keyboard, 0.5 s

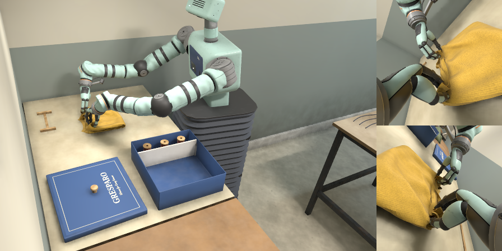R -450 881 1423, -8 99 -9, 9 -8 -99, 20, tips 13 23 105, 18 56 105, 4 56 105. L -385 882 1297, -12 99 -3, 75 7 -66, 20, tips 12 -23 104, 18 -56 105, 4 -56 105. Base. Camera 923, 5 55 83, 100 -8 0

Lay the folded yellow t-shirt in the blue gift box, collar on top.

R> a1 r11 w1 z10 thumb 0 -4 0 index 0 4 0 middle 0 4 0 L> d1 r11 s1 z10 thumb 0 4 0 index 0 -4 0 middle 0 -4 0
